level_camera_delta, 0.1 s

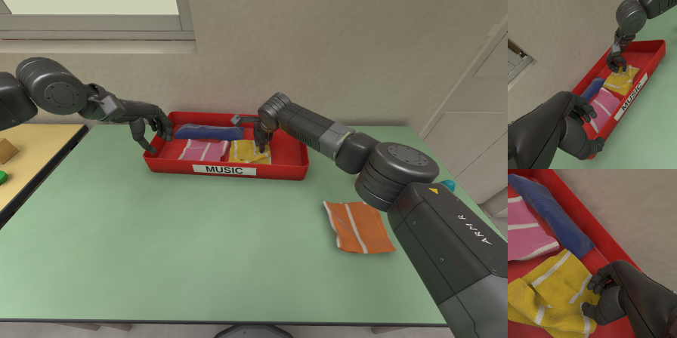R 23 489 563, 1 100 -4, -20 5 98, 23, tips 15 28 124, 21 66 125, 4 66 125, -12 66 122, -28 68 109. L -239 340 406, 8 100 1, -47 5 -88, 35, tips 15 -22 124, 21 -72 125, 4 -72 125, -13 -73 122, -27 -75 109. Base. Head 0 40. Camera 516, 0 73 68, 100 0 0

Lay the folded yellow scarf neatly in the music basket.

R500503500t500501500i500500500m500500500r500501500l500500500 L500500500500500500501t500500500i500500500m500500500r500500500l500500500
